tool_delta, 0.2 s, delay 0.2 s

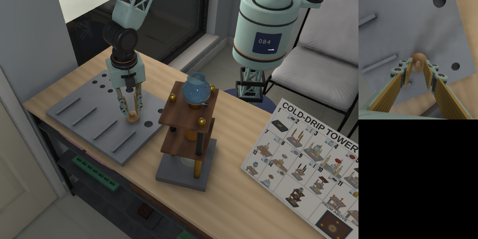R -181 877 845, 0 100 1, 93 0 37, 32. Base. Camera 1774, 1 74 67, 100 -1 0

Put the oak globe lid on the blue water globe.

R500500508500500500500 B500500500
